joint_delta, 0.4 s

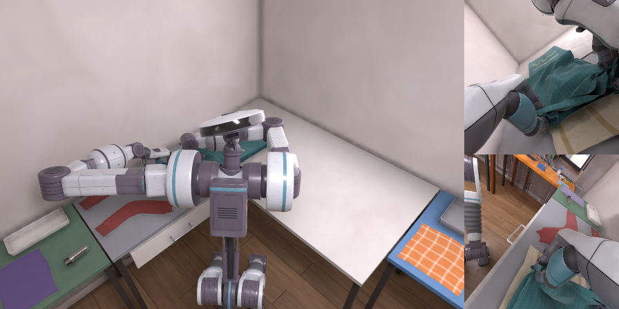R joints 110 -1 -91 113 90 -69 -26, 336 287 53, 13 -11 -99, -73 66 -17, 0, tips 20 43 153, 32 61 155, 6 63 155. L joints 96 107 -87 130 109 -26 -38, 474 421 54, 13 -10 -99, -73 67 -16, 2, tips 20 -40 153, 29 -61 154, 6 -62 154. Torso joints 369. Base. Camera -788 -133 1292, 74 10 -66, 9 -99 -5

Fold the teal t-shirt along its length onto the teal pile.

R527492522505520473518500t504528490i497483493m500491495 L524521512508549484473498t504470490i500518492m500509496
